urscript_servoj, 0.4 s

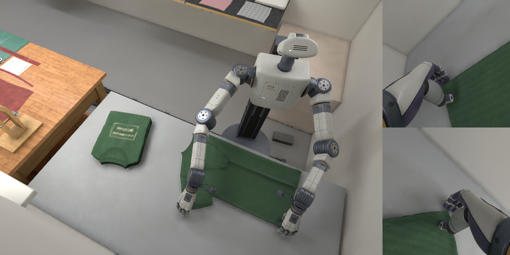R joints 72 26 -64 35 53 -52 24, 793 -355 15, 0 0 -100, 98 -22 0, 37, tips 15 21 124, 21 73 125, 4 73 125, -13 73 122, -28 75 109. L joints 67 15 -58 48 47 -57 16, 772 133 16, 0 0 -100, -98 22 0, 38, tips 15 -20 124, 21 -73 125, 4 -72 126, -13 -73 122, -28 -75 109. Torso joints 625. Base. Camera 1115 -319 1299, -54 -9 -84, -22 98 4
servoj([1.2564, 0.4608, -1.1233, 0.6089, 0.9233, -0.9033, 0.4104]) # right
rq_move(157) # right
set_thumb([0.015, 0.021, 0.124]) # right
set_index([0.021, 0.073, 0.125]) # right
set_middle([0.004, 0.073, 0.125]) # right
set_ring([-0.013, 0.073, 0.122]) # right
set_little([-0.028, 0.075, 0.109]) # right
servoj([1.1675, 0.2611, -1.0094, 0.8450, 0.8207, -0.9980, 0.2797]) # left
rq_move(155) # left
set_thumb([0.015, -0.020, 0.124]) # left
set_index([0.021, -0.073, 0.125]) # left
set_middle([0.004, -0.072, 0.126]) # left
set_ring([-0.013, -0.073, 0.122]) # left
set_little([-0.028, -0.075, 0.109]) # left
set_torso([0.625])
set_base([0.000, 0.000, 0.0000])

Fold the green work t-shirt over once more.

servoj([1.2407, 0.4780, -1.1263, 0.6475, 0.9111, -0.9058, 0.4358]) # right
rq_move(192) # right
set_thumb([0.015, 0.026, 0.124]) # right
set_index([0.021, 0.064, 0.125]) # right
set_middle([0.004, 0.064, 0.125]) # right
set_ring([-0.013, 0.064, 0.122]) # right
set_little([-0.028, 0.066, 0.109]) # right
servoj([1.1507, 0.2764, -1.0118, 0.8789, 0.8102, -1.0003, 0.2992]) # left
rq_move(192) # left
set_thumb([0.015, -0.026, 0.124]) # left
set_index([0.021, -0.066, 0.125]) # left
set_middle([0.004, -0.063, 0.126]) # left
set_ring([-0.013, -0.065, 0.122]) # left
set_little([-0.028, -0.067, 0.109]) # left
set_base([0.000, 0.000, -0.0001])
